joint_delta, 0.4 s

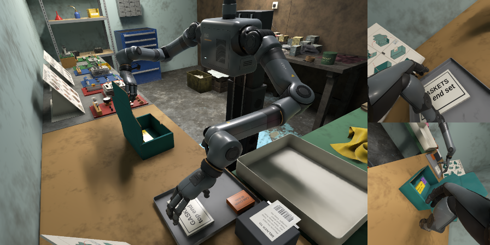R joints 22 57 -20 115 85 -69 -61, 545 -191 166, 34 2 -94, -6 100 0, 42, tips 17 17 124, 26 76 125, 6 76 125, -15 76 121. L joints 6 58 -12 89 55 -46 10, 584 475 51, 3 -5 -100, -100 1 -3, 96, tips 16 19 118, 30 -111 121, 6 -113 121, -19 -113 118. Torso joints 692. Base. Camera 797 857 597, -42 -76 -50, -86 50 -5

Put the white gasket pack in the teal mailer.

R500500500500500500500499t500500500i500500500m500500500r500500500 L504473480459490533479500t500500500i500495497m500500500r500500500 B500500500
